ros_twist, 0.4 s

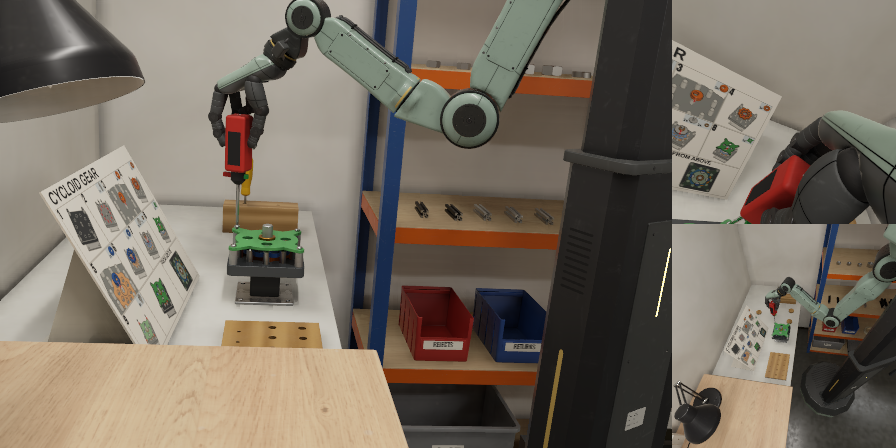R 467 412 296, 0 -1 -100, 77 64 0, 36, tips 21 28 149, 31 82 150, 9 82 150, -14 51 68. Base. Camera -734 949 487, 81 -52 -26, -52 -85 7

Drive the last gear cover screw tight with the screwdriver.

twist: {linear: {x: 0.000, y: 0.000, z: 0.000}, angular: {x: 0.00, y: 0.00, z: 0.00}}
gripper: {position: 0.021}
thumb: {thumb_x: 0.000, thumb_y: 0.000, thumb_z: 0.000}
index: {index_x: 0.000, index_y: 0.000, index_z: 0.000}
middle: {middle_x: 0.000, middle_y: 0.000, middle_z: 0.000}
ring: {ring_x: 0.000, ring_y: 0.000, ring_z: 0.000}
cmd_vel: {linear: {x: 0.000, y: 0.000}, angular: {z: 0.000}}
